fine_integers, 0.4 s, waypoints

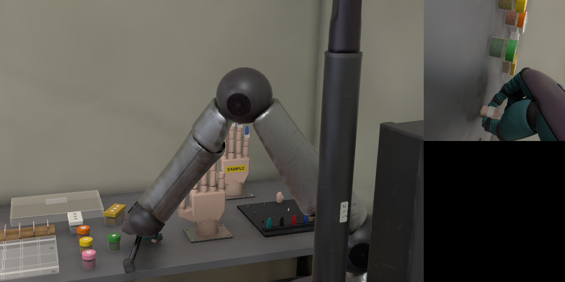R 513 249 22, 44 -69 -57, 85 53 0, 5, tips 16 32 125, 16 60 126, 6 44 68, -10 41 60, -22 40 54. Camera -708 657 616, 88 -40 -27, -42 -91 1
51335,24888,2191,10796,19527,-5609,473,1554,3240,12480,1562,6010,12647,625,4418,6778,-1037,4135,6020,-2166,4031,5435

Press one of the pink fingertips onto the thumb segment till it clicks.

51316,24845,1920,10861,19550,-5520,0,1541,3841,12362,1654,5349,12474,621,4417,6789,-1057,4164,6018,-2071,4023,5399
